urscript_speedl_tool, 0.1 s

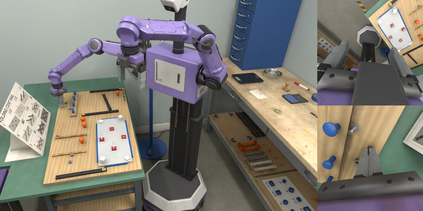R -656 942 1478, 0 100 0, -71 0 -71, 4. L -101 471 901, 0 100 0, -81 0 59, 94. Base. Camera 1001, 1 54 84, 100 -2 0

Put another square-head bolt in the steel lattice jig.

speedl(in_tool([0.000, -0.008, -0.070, 0.00, 0.00, 0.00]), a=5) # right
rq_move(255) # right
speedl(in_tool([0.000, 0.000, 0.000, 0.00, 0.00, 0.00]), a=5) # left
rq_move(0) # left
set_base([0.000, 0.000, 0.00])
